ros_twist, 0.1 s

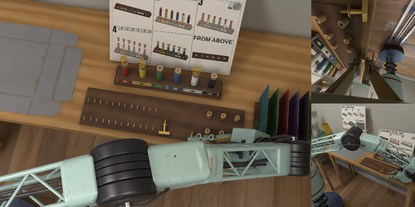R 561 -676 33, 6 72 -69, -98 -10 -18, 16. Base. Camera 216 -661 1278, 33 11 -94, 31 -95 0

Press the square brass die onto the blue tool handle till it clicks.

twist: {linear: {x: 0.000, y: 0.000, z: 0.000}, angular: {x: 0.00, y: 0.00, z: 0.00}}
gripper: {position: 0.016}
cmd_vel: {linear: {x: 0.000, y: 0.000}, angular: {z: 0.00}}
